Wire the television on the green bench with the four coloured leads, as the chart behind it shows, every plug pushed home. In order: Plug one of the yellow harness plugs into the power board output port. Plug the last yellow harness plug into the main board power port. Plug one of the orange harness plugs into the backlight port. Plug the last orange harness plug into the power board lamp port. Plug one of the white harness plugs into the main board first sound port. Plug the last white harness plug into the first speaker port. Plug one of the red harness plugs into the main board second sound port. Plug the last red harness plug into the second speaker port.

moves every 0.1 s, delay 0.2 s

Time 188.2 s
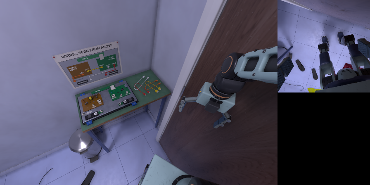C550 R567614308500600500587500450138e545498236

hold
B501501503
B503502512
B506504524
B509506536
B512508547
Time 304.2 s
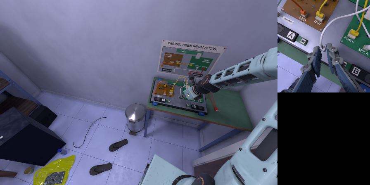C550 R573656368488590542588490547014e583521284

R478514504504502508500
R488510502503501506500
R496506501
R499503500501500501500
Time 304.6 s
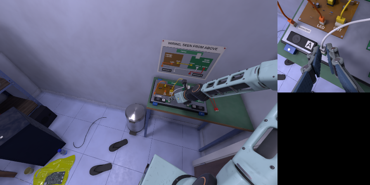C550 R560663369478584550591499542014e592530287

hold
hold
hold
hold
R500502500
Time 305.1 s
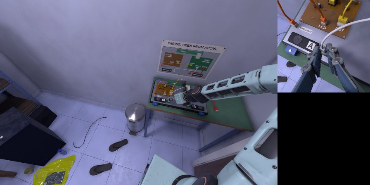C550 R560664370477583551591500542014e596533287

R500503500
R500504499499500500500
R500504499
R500505500
R500505500
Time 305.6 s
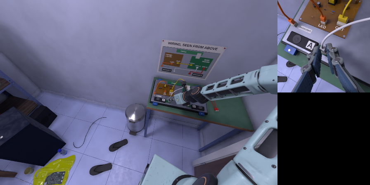C550 R560665369477583550591500542014e596534288

R500505499
R500506499
R500507499
R500507498
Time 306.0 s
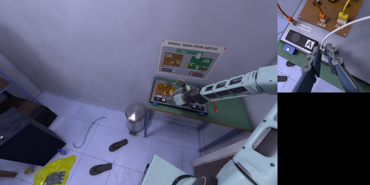C550 R560667369477583550591500542014e597535289

R499509498
R499510498
R499512497
R500500500500500500500
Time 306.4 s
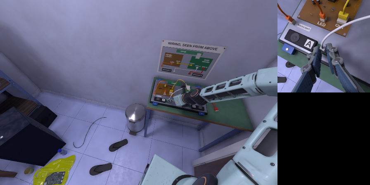C550 R560669370477583551591500542014e598537289

R500500500499500500500
hold
hold
hold
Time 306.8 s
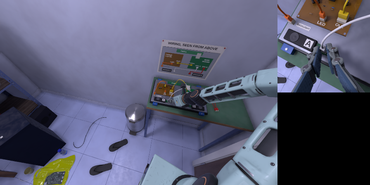C550 R560669369477583551591500542014e598537289

hold
R499501500499500501500
R499501501
hold
hold
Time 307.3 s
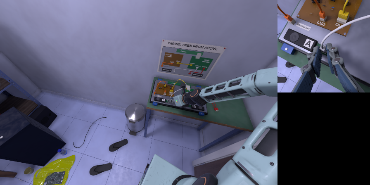C550 R560669369477583551591500542014e598537289

R499504501
R499506501
hold
R499506501
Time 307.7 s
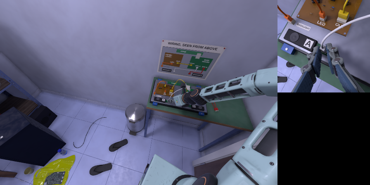C550 R560669370476583551591500542014e598538290

hold
hold
R500501501500500500500
hold
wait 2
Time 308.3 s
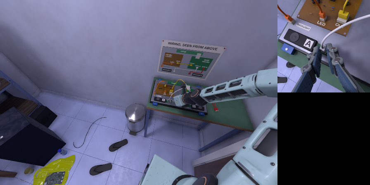C550 R560669369476583551591501542014e599538289

R500500500
hold
hold
hold
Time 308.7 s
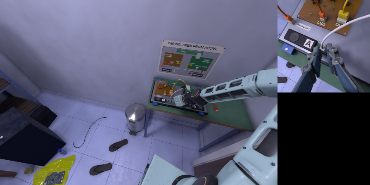C550 R560669369476583551591501542014e599538289

R500500500500500500518
hold
hold
hold
hold
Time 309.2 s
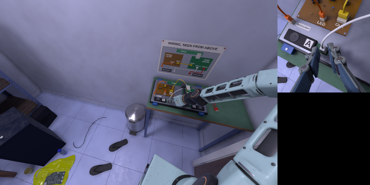C550 R560669369476583551591501541027e599538289

R501501498499500500500
R502501495
R506495490499500499500
R512488484499500499500
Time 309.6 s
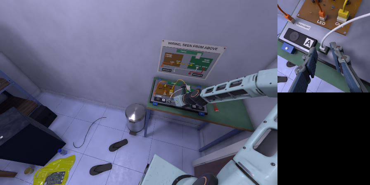C550 R560670368476583550591501542032e599538289

R521484480498500500500
R530483479496501500500
R539483480494502499500
R546483481493503499500
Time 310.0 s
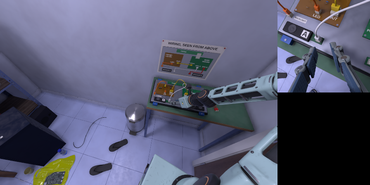C550 R568664361477584549591501541032e600533282

R551483482493503499500
R551485483493503499500
R552487488491504498500
R553490494489505498500
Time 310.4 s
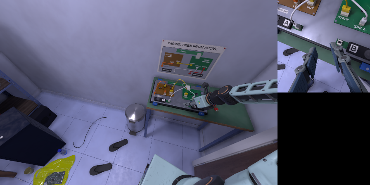C550 R588656353480589541593503537032e601525270

R553494503488506497500
R554499510486507496500
R554504517485507495500
R553508521485507495500
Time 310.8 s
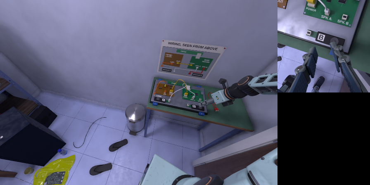C550 R611652352486595527596506529032e599524270

R552511522487507495500
R549514521488507495500
R540518517490506495500
R531521514493504495500
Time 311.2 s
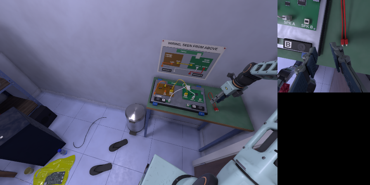C550 R634655360494600507598505518032e600538287

R518521509496503496500
R509519505497502497500
R503515503498501498500
R500509502
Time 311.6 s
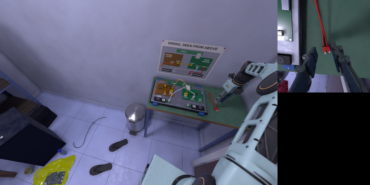C550 R646664364499600496599502511032e602556299

R500504501
hold
hold
hold
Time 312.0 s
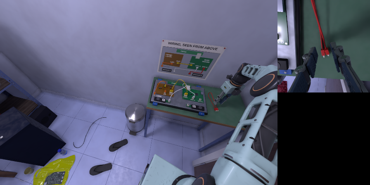C550 R646667365500600495599501511032e602561301

R500502503500501499488
R500505506
R500510510501502500500
R501513511501503500500
R501514509501502500500
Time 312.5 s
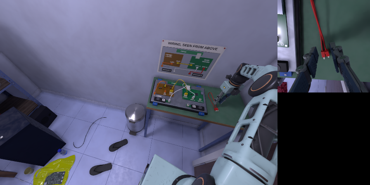C550 R646668366501600495599500510024e602562302

R500514505
R500511502
R500507501
R500503500
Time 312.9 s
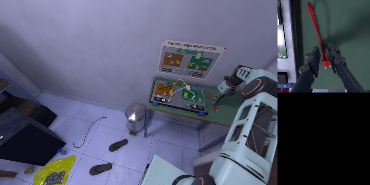C550 R646674370500600496600500507020e602570304

hold
hold
hold
R500500500500500500480
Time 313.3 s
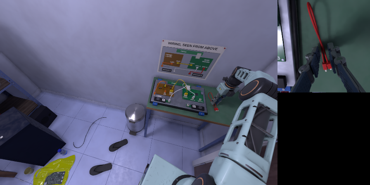C550 R646676370500600496600500507020e602571305

hold
hold
hold
hold
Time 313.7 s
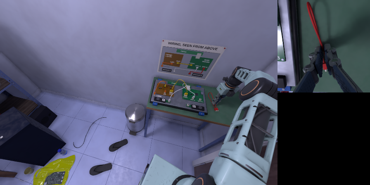C550 R646676370500600497600500507003e602571304

hold
R500498500
R500495500
R501490501501498499500
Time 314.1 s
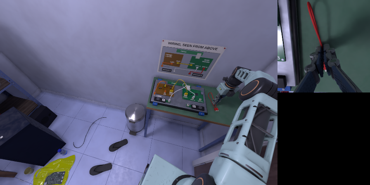C550 R646676370500600497600500507003e602571304

R502486501502496498500
R504479501503493496500
R507472501503489495500
R510464502504486493500
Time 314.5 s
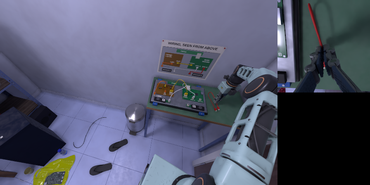C550 R647671370503600499599497512003e601566303

R512459503505483491500
R514456503505481489500
R516454504505479487500
R518452505504477485500
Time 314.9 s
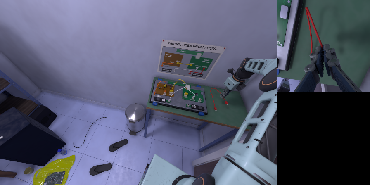C550 R652655372514599508593484533003e600551298

R519451505503477484500
R518453505502478483500
R518456506501479483500
R516461505501482485500
